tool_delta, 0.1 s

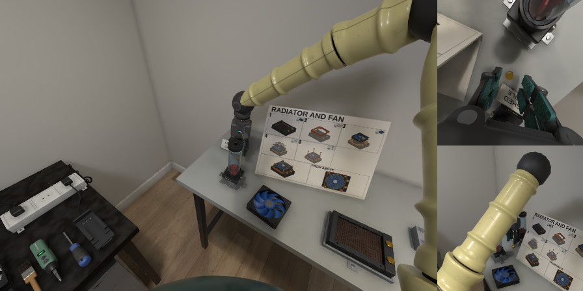R 93 519 599, 0 100 0, -98 0 21, 42. Base. Camera 588, 0 64 77, 100 0 0

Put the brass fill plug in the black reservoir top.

R501498528500500500500 B500500500
